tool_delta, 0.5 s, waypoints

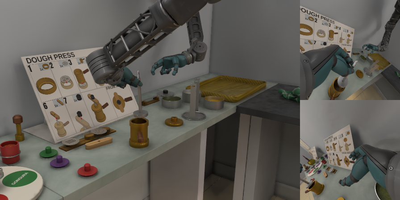R 62 275 1391, -35 44 -83, -92 0 39, 80, tips 15 -1 124, 24 94 125, 7 94 125, -10 40 66. L -41 237 1022, 70 51 51, 59 0 -81, 4, tips 15 -36 124, 24 -55 126, 6 -55 125, -10 -43 56. Base. Camera 1215, 0 28 96, 100 -1 0

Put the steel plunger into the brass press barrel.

R500500500500500500501t500500500i500500500m500501500r500500500 L470500518500497500496t505479492i496513495m500508496r500500500 B500500500
